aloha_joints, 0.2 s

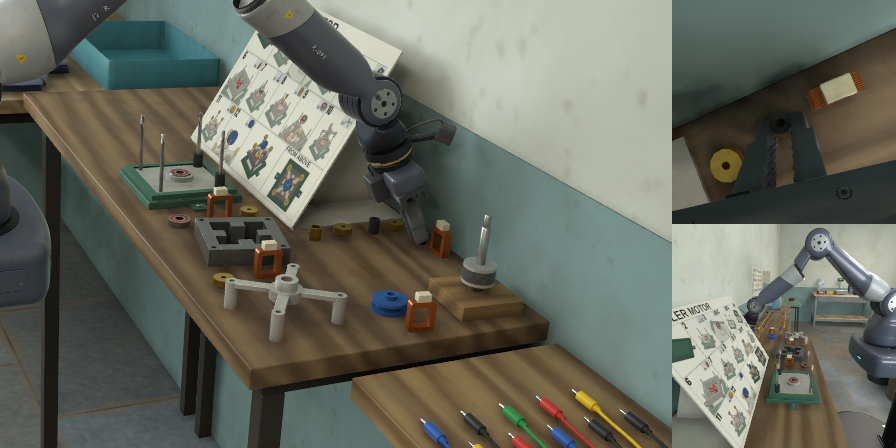R joints 2 61 67 -5 25 9, 707 -33 840, 44 -5 -90, -13 -99 0, 14. Torso joints 518. Camera -128 -1303 1442, 45 81 -37, 89 -44 10
[0.038, 1.069, 1.174, -0.087, 0.444, 0.158, 0.13, 0.518]

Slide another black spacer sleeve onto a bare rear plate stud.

[0.040, 1.027, 1.182, -0.079, 0.478, 0.148, 0.00, 0.518]
